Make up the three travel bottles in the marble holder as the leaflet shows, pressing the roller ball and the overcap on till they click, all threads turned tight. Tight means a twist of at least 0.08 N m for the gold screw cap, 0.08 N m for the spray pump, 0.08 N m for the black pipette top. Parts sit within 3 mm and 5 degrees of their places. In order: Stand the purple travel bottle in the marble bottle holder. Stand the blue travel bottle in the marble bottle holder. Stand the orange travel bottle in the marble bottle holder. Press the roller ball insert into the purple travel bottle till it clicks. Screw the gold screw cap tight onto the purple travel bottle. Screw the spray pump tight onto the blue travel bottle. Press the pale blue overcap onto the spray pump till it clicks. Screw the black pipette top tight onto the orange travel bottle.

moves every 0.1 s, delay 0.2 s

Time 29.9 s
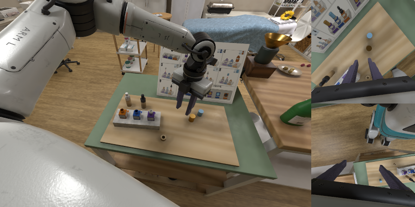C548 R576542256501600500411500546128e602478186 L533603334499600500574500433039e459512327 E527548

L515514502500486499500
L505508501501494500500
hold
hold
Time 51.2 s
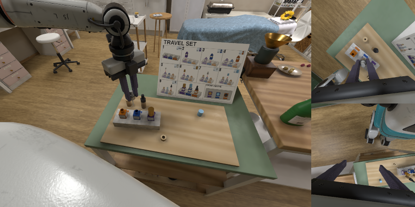C548 R576542256500600500411500546128e602478186 L477588338500600500565500576025e406509317 E527548

L503502494499482500500
hold
hold
hold
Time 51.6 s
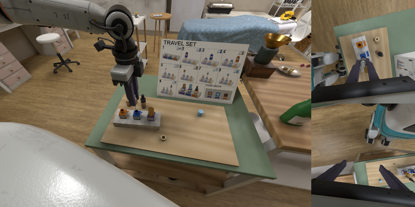C548 R576542256500600500411500546128e602478186 L480588334500600500522500598025e408507318 E527548

L500506500500498500500
L500513500500496500500
L500522500501494500500
L501529501501493500500
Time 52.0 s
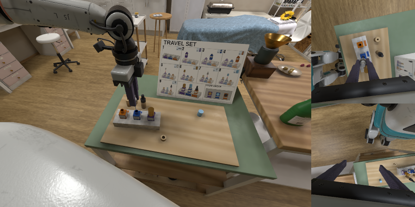C548 R576542256500600500411500546128e602478186 L480589334500600499520501598025e408507318 E527548

L500527500500494500500e502516507
L500520500500495500505e500515505
L500513500
L500509500500503499500
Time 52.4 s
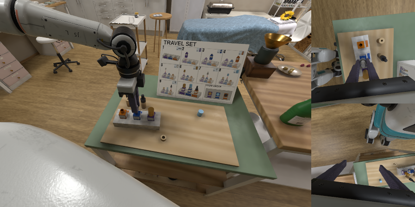C548 R576542256500600500411500546128e602478186 L480600334499600500511500599025e409512320 E527548

L500505500500524500500
L500502500500546500500
L500502500500557500500e496513502
L499502500500559500500
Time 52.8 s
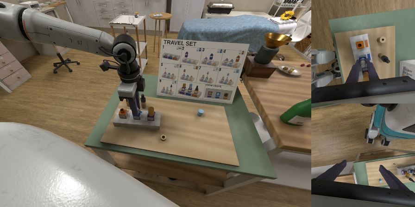C548 R576542256500600500411500546128e602478186 L480604334500600500523500597025e409514321 E527548

L499502500500559500500
L500502500500559500500e499502500
L500502500500559500500
L500502500500559500500
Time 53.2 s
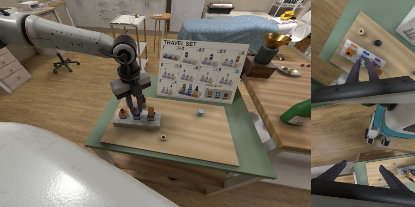C548 R576542256500600500411500546128e602478186 L480604334500600500589500546025e408519322 E527548

L499502500500559500500e499502500
L500502500500559500500
L500502501500559500500
L500502501499559500500
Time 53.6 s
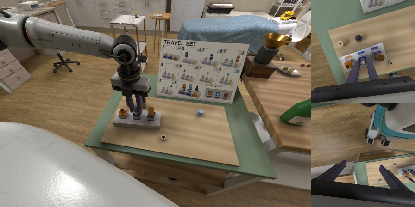C548 R576542256500600500411500546128e602478186 L480604333500600500592500460025e408519322 E527548

L500502500499559500500e499501500
L500502500500559500500
L500501500500559500500
L500501500500559500500e499502500
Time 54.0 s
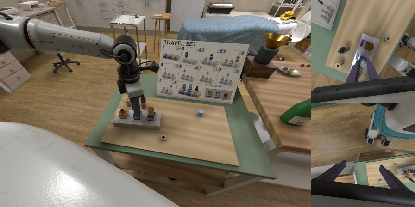C548 R576542256500600500411500546128e602478186 L480604334500600500528500404025e408520322 E527548

L500501500499559500500
L500501500499559500500
L500501500500558500500e500501500
L500501500500558500500
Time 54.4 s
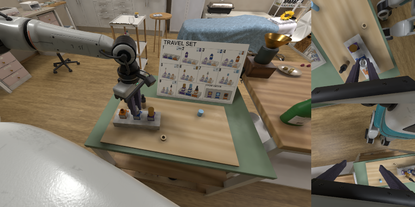C548 R576542256500600500411500546128e602478186 L480604334500600500443500418025e407521322 E527548

L500501500500558500500
L500501500500559500500e500500500
L500501500500559500500
L500501500500558500500
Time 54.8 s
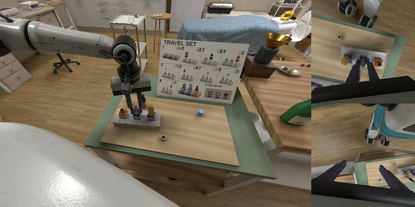C548 R576542256500600500411500546128e602478186 L480604334500600500400500491025e407522322 E527548

L500501500500558500500
L500501500500555500511e500499500
L500501500500538501500
hold
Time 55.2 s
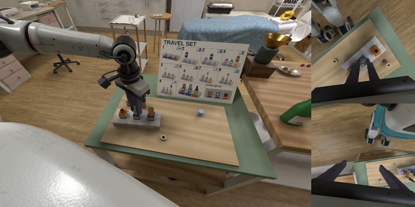C548 R576542256500600500411500546128e602478186 L480605334500600500430500571025e407523322 E527548

L499501500500482500500
L499501500500454500500
L500499500500442500500e501499500
L500499500500441500500
